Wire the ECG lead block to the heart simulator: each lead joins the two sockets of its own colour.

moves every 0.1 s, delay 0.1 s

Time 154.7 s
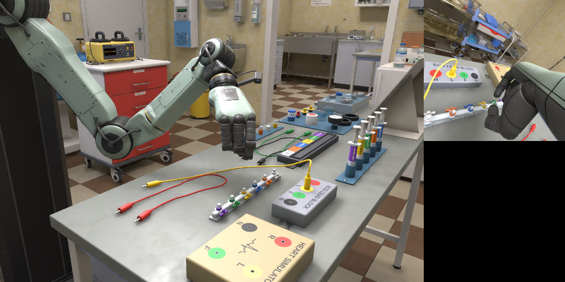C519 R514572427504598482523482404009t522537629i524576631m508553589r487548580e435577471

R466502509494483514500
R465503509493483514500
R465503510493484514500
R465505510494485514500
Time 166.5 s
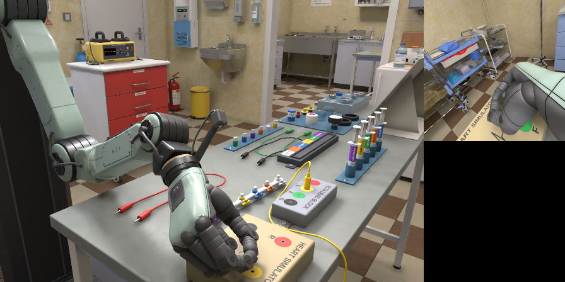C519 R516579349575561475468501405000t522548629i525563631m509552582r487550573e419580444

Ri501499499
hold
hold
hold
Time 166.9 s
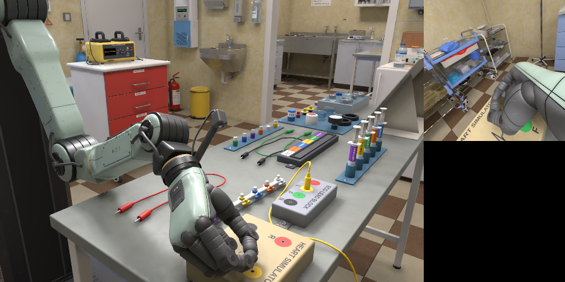C519 R516579349575561475468501405000t522548628i526563631m508552582r487550573e419580444

Ri500498499
hold
hold
hold
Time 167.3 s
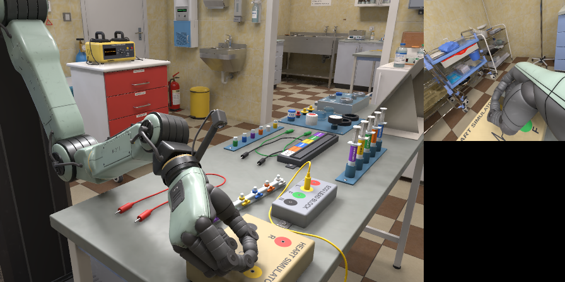C519 R516579349575561475468501405000t522548628i526563631m508552582r487550573e419580444

hold
hold
hold
hold
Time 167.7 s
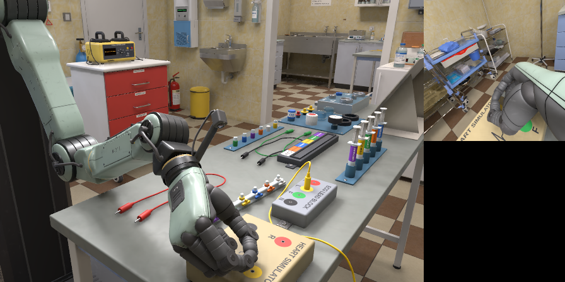C519 R516579349575561475468501405000t522548628i526563631m508552582r487550573e419580444

hold
hold
hold
hold
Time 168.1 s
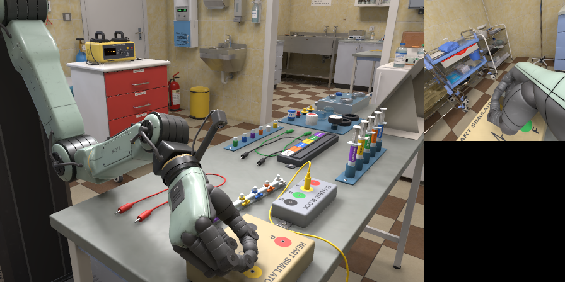C519 R516579349575561475468501405000t522548628i526563631m508552582r487550573e419580444

hold
hold
hold
hold
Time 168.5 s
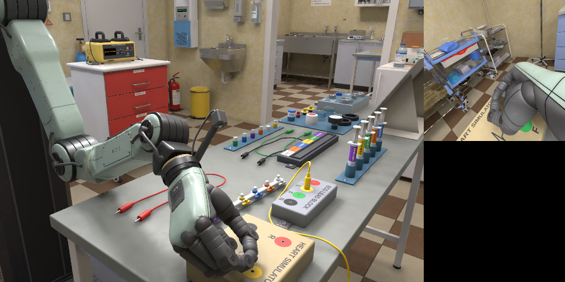C519 R516579349575561475468501405000t522548628i526563631m508552582r487550573e419580444

hold
hold
hold
Rt501502499
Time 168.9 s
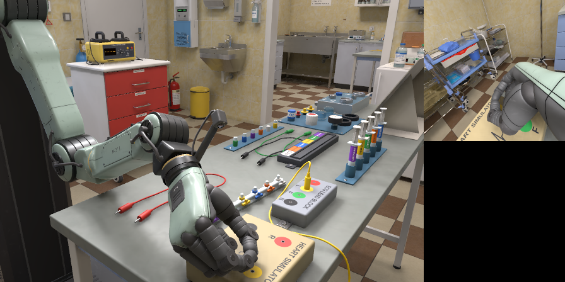C519 R516579349575561475468501405000t522548628i526563631m508552582r487550573e419580444

hold
hold
hold
hold
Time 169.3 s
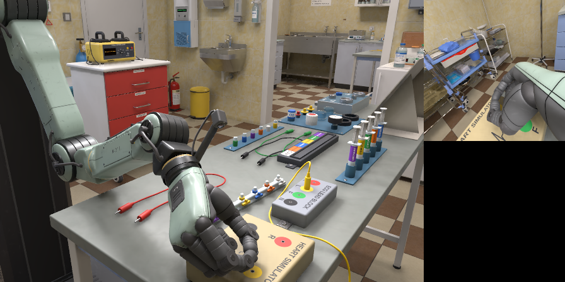C519 R516579349575561475468501405000t522548628i526563631m508552582r487550573e419580444

hold
R502491502t500501499i500499499
R506481506t500496500i499505500m500500503r500499502
R518479514t500489502i498512500m499500506r500499505
R530484523500501502500t500487501i498514500m500500503r500499506
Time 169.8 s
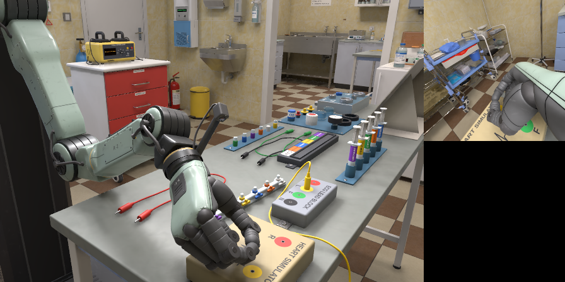C519 R518574351575561475468501405000t522545628i525566630m508552584r487549575e422578444

R536492528503502508500m500500503
R537497529505504513500m500500503
R535501526507505516500t500499500
R531504523508505518500
